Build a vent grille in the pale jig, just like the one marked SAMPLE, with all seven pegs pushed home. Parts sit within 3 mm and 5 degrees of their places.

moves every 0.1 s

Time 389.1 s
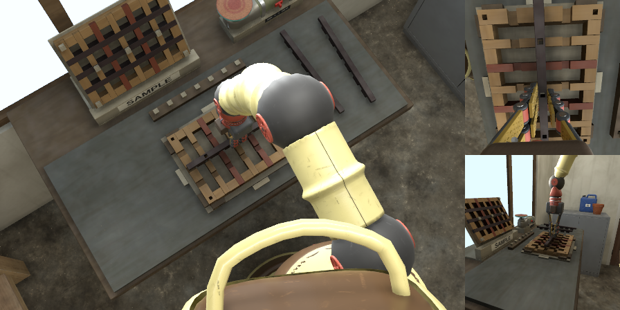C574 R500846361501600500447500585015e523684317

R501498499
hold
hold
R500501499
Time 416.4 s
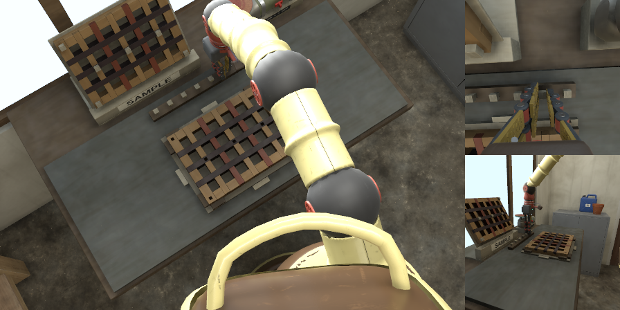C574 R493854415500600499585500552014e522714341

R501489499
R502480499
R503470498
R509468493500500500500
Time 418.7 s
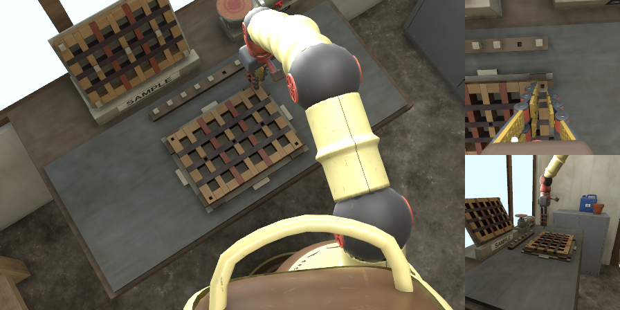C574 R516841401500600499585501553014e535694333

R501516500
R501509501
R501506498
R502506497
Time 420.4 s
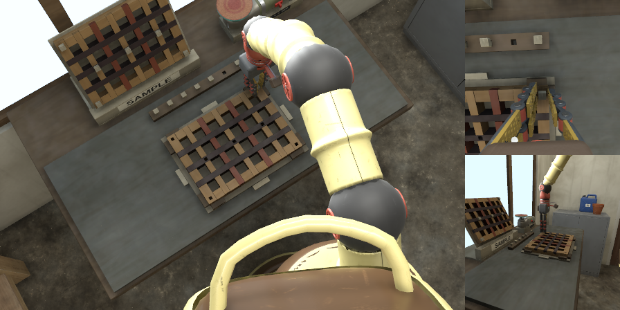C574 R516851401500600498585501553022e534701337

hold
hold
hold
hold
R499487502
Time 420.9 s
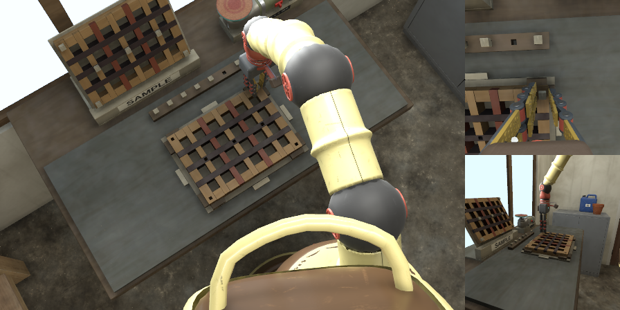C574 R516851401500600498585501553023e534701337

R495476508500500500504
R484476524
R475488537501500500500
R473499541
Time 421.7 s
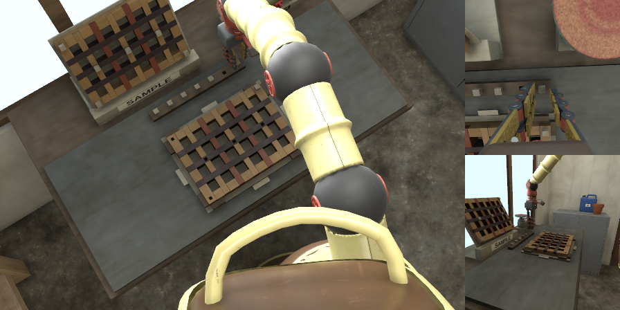C574 R503849421501600499585500553027e528711343

hold
hold
hold
hold
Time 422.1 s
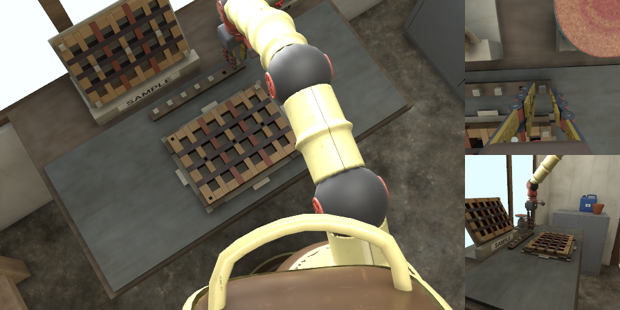C574 R503849420500600500585500553027e528712343

hold
R501498500
hold
hold
hold
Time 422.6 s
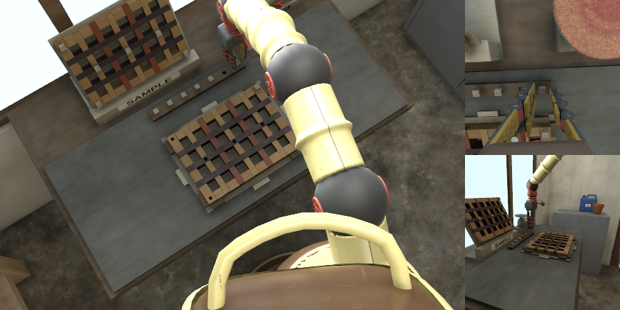C574 R503849421500600500585500553027e528712343

R501504499
R501509499
R501511498
R501507499500500500474
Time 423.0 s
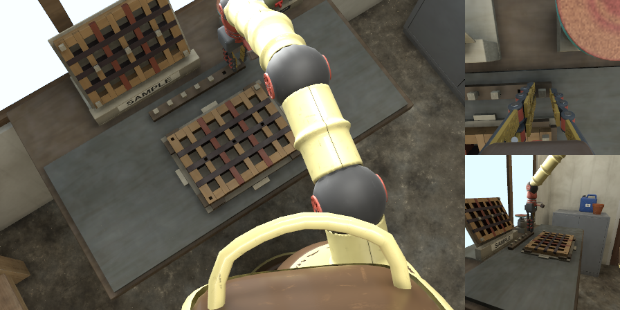C574 R503853421500600499585500553027e528715344

R501503499
R501501499
hold
hold
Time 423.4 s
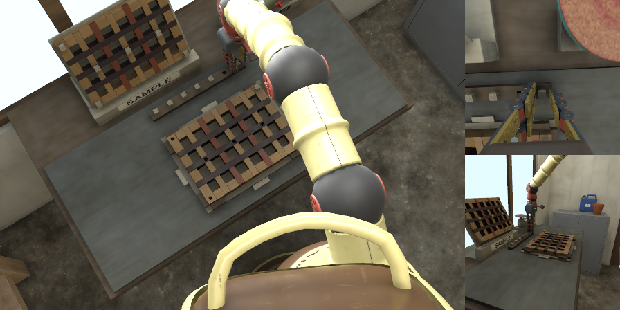C574 R503854421500600499585500553022e528716344

hold
hold
hold
hold
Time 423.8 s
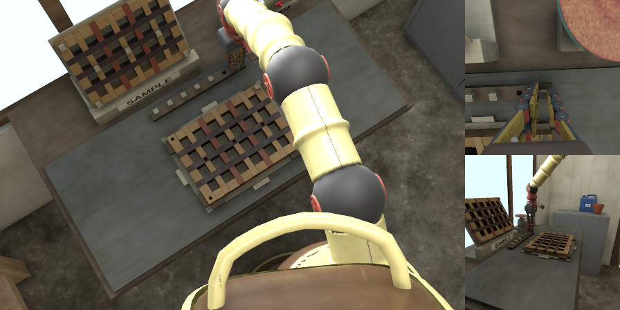C574 R503854421500600499585500553014e528716344

R501490499
R501481499
R501470499
R503467495
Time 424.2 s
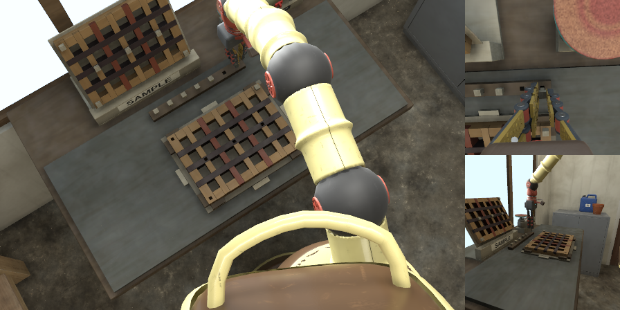C574 R503846421500600500585500553014e528711342

R512468482
R523474466
R531481454
R534488449
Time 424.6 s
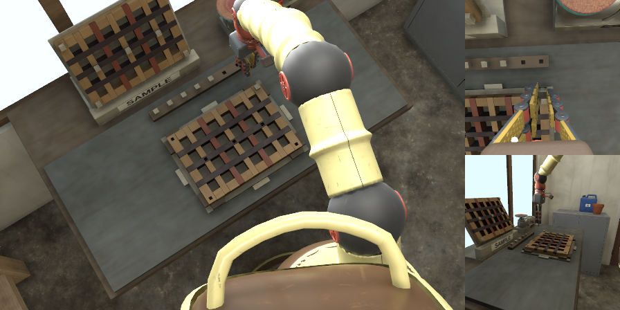C574 R512836406500600501585500553014e533695334

R535494446499500499500
R535496447
R535498447
R535500447499500499500
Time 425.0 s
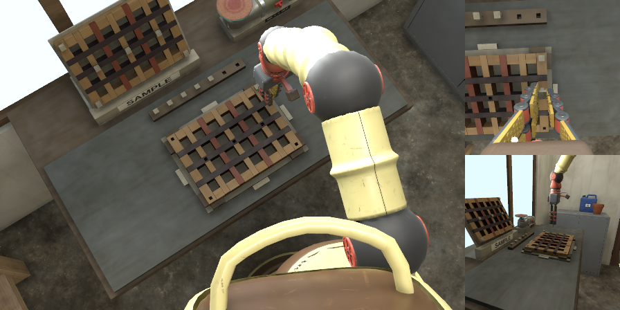C574 R526835384500600500585499553014e540682324

R534502447
R534502449500500499500
R529504456
R524505464
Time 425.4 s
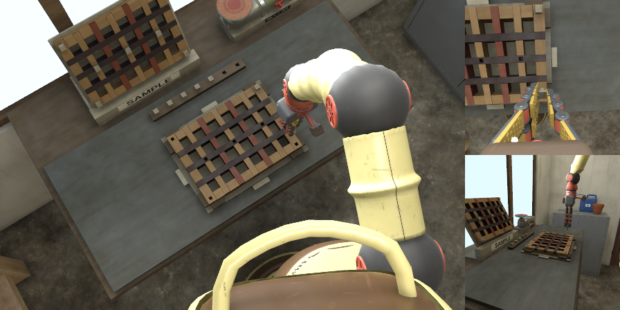C574 R539837364501600501585499553014e546675316

R516507475499500499500
R510507485
R505504493
hold
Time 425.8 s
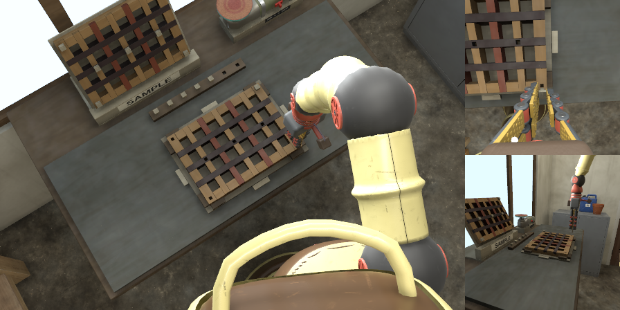C574 R542840359502600500585498553014e548675315

hold
R501507499
R501515499
R501516499
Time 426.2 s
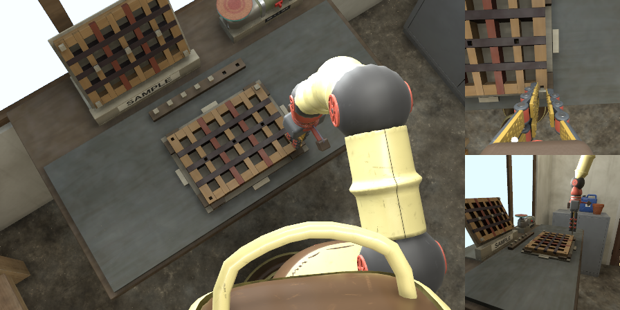C574 R542844359502600500585498553014e548678317

R501510500501500501500
R501507499
R502507498
R501507498
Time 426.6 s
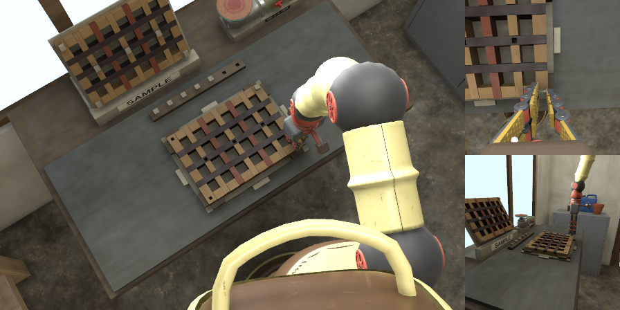C574 R542848358501600501585499553014e548681319

R501506500
R501506500
R501506499
hold
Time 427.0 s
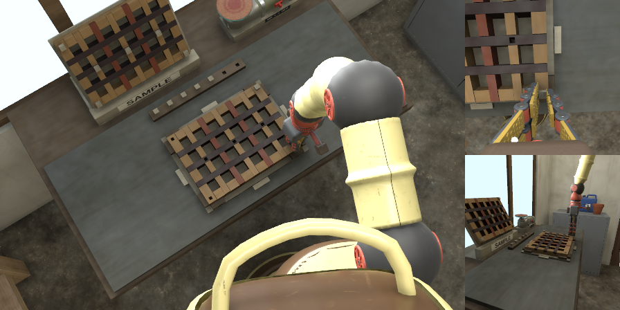C574 R542851359501600501585499553014e547683321

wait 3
R501499499500500500515
R501499499500500500509
hold
hold
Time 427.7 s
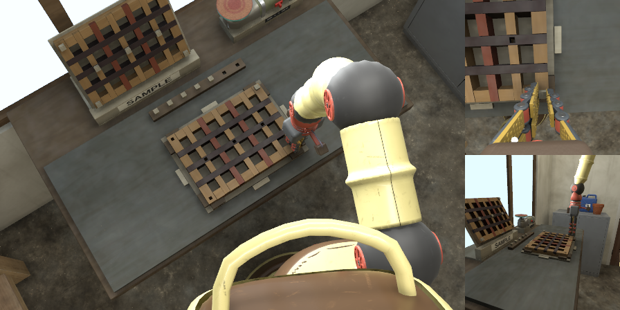C574 R542851359501600501585498553014e547684321

hold
hold
hold
hold
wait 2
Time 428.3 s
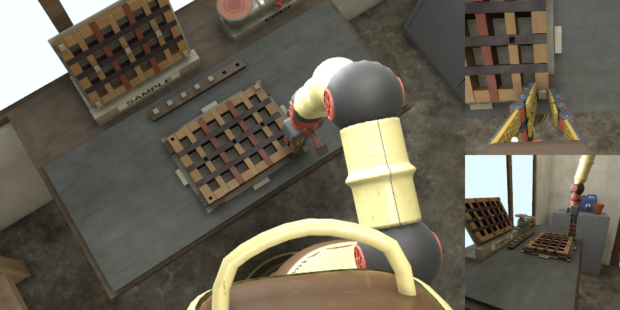C574 R542851359501600501585499553023e547684321

R499485500
R494472502500500500503
R474472509
R453482516
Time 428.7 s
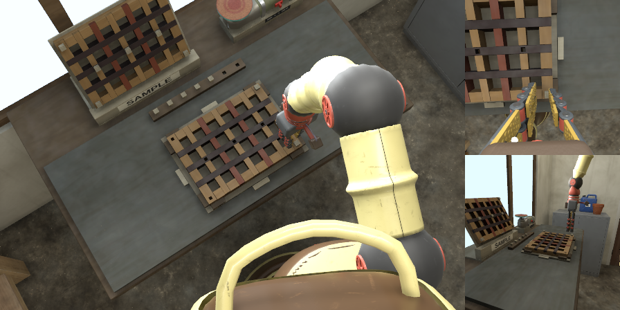C574 R535842361501600501585498553024e545678317

R440490521
R437493524499500501500
R438495522
R439496522
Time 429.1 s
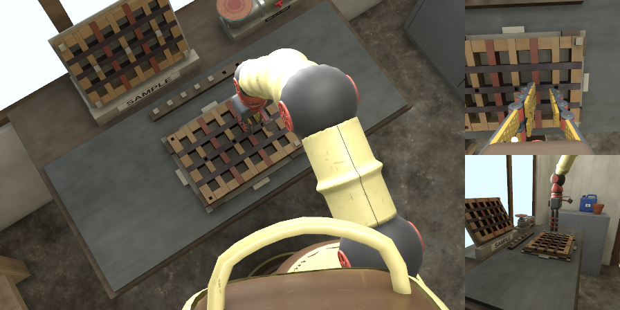C574 R509840371502600500585498553026e531681319

R439497521
R439498521
R438500521
R438501522
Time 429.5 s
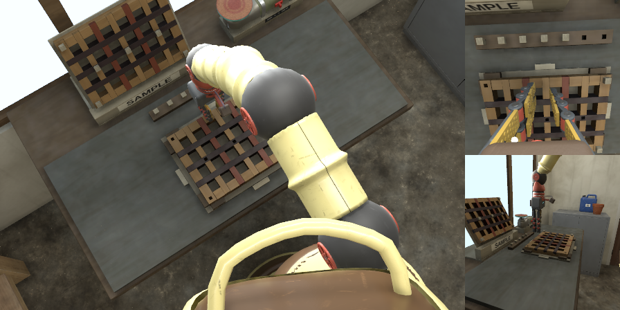C574 R483841381502600500585499553026e517689321

R439503522500500502500
R442504521
R450507517
R460509514
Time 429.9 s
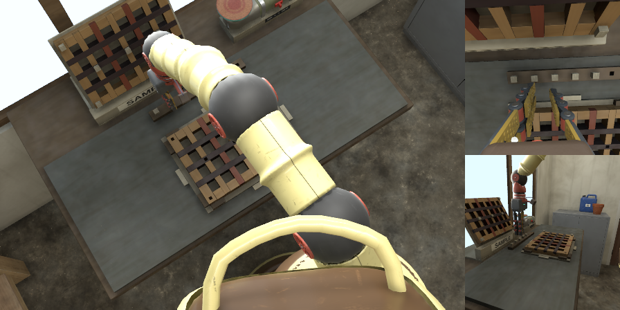C574 R459844389501600499585499553026e505702325

R478512507
R494513503
R502509500
hold
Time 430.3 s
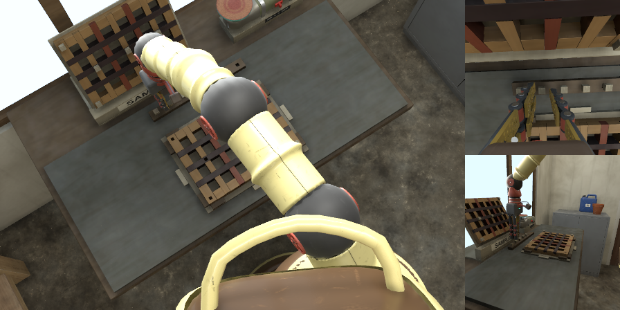C574 R456849391501600500585500553026e502709327

hold
hold
R500504499
R500510499
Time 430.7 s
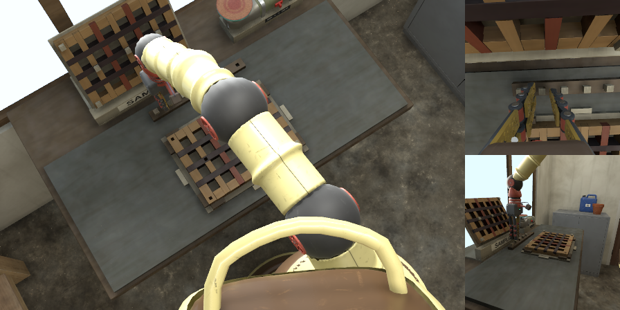C574 R455850391500600500585500553026e501709327

R501511498
R501507499500499500474
R502503499
R502501499
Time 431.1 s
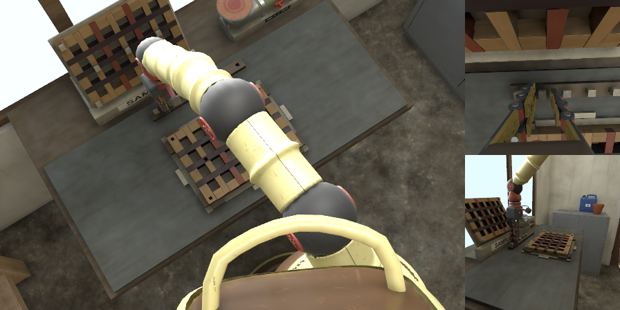C574 R455854391501600500584500553026e501712328

R501499499
hold
hold
hold
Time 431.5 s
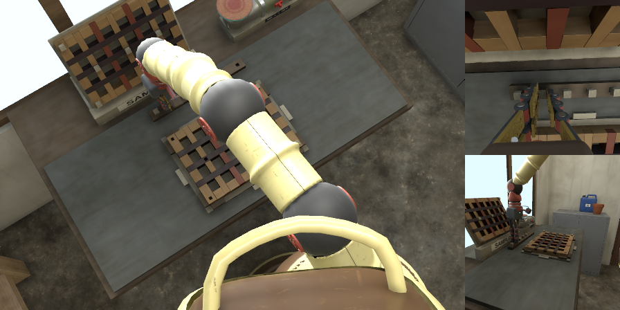C574 R455854391501600500585500553014e501713328

hold
hold
R501489499
R501480499
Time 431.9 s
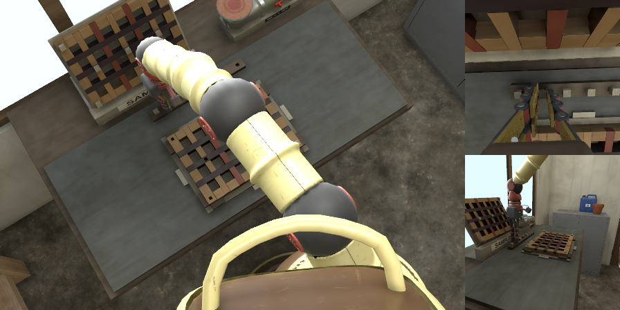C574 R455852391500600500585500553014e501712328

R501468499
R502464494
R503467474
R506479451
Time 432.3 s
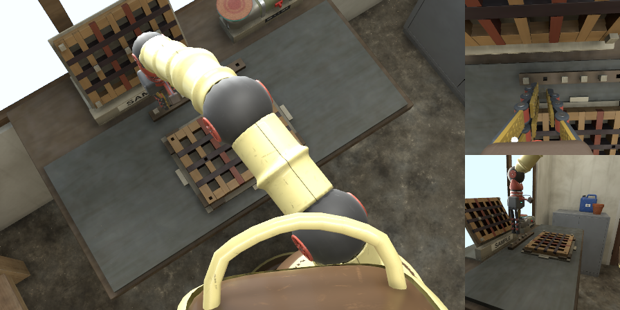C574 R456839384500600500584500553014e503700323

R507491442
R506497448
R505504463
R503506479
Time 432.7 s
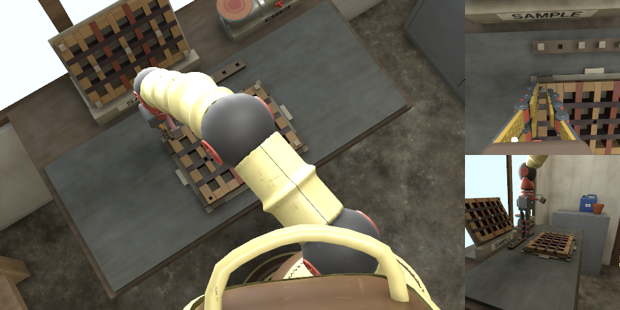C574 R458839365501600500584499554014e503690313

R502505491
hold
hold
hold
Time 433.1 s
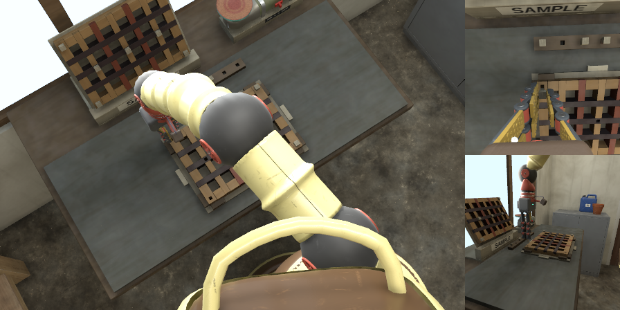C574 R458840364501600500584500553014e502691312

hold
hold
R501507499500500501500
R502514499501500501500
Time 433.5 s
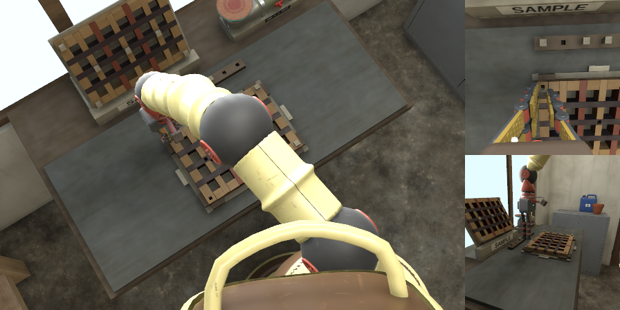C574 R458843364500600500585500553014e502691313

R503515498
R502509499
R502505499
R502503499
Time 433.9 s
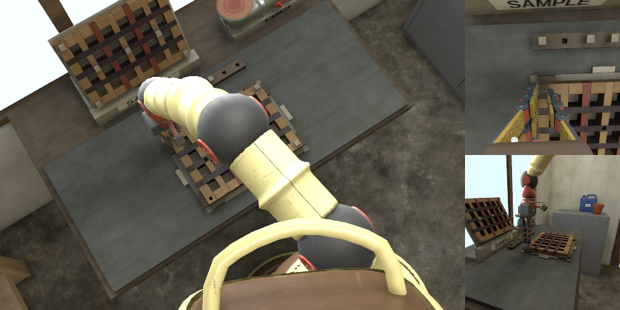C574 R458847364500600501584500554014e501695314

R502503499
R501503499
R500504499
R500504499
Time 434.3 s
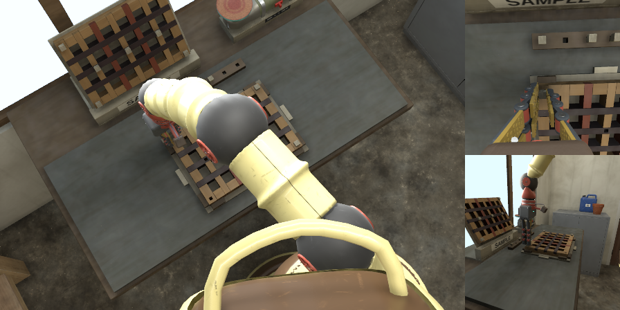C574 R458849364500600500585500553014e501696314

R501506499
R501509499500500501500
hold
hold
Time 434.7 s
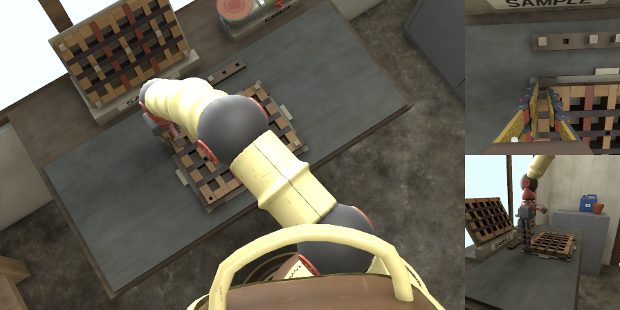C574 R458849364499600501585500553014e500697315

hold
R502501498
R501497499
R501496499
R500495500
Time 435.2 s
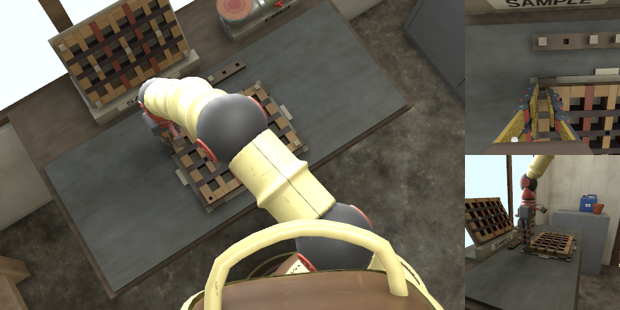C574 R457849365499600500585500553014e500697315

hold
hold
R502497499
R502499499
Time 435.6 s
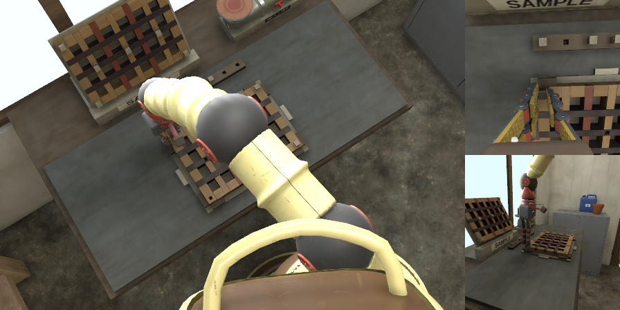C574 R457849365499600501585500553014e501696315

R502502499
R501504499500500500500
R501504498
R502506498
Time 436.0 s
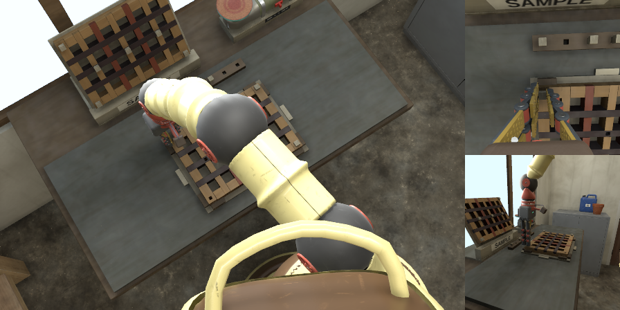C574 R458850365499600501585500553014e500697315

hold
hold
hold
hold
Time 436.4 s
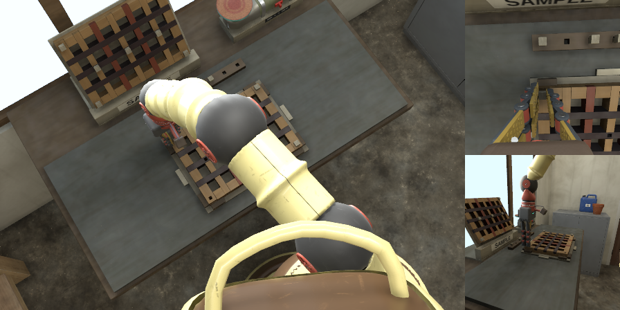C574 R458851365499600501585501553014e500698315

R502500498
R502499498500500500514
R502499498500500500509
hold
hold
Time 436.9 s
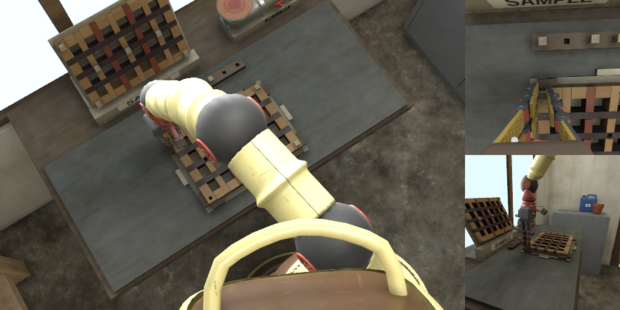C574 R458851364499600501585500553016e500697315

hold
hold
hold
hold
R498487503
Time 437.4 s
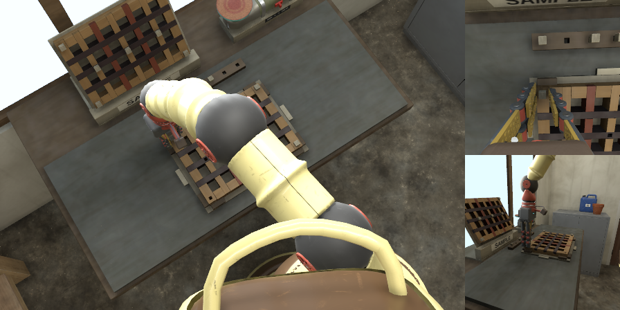C574 R458851364499600501585500553023e500698315

R495477510500500500503
R486478526
R479489538499500499500
R476499542
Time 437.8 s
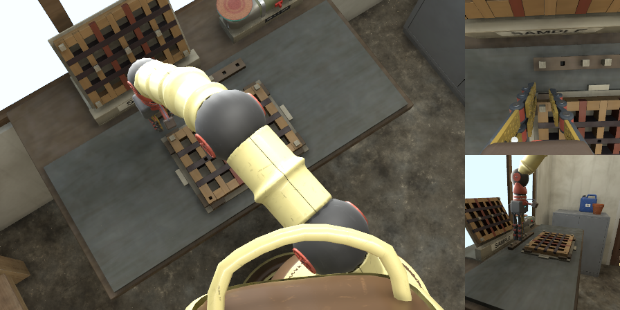C574 R451844377500600500585500553025e499699318

R479504536499501499500
R488508521
R496508508
R501504500
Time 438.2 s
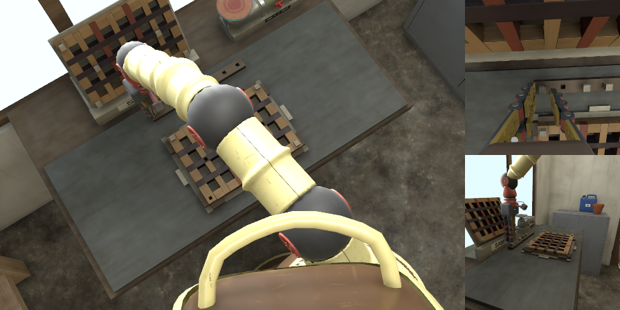C574 R446849385501600499585500553026e496709323

hold
R501498499
hold
hold
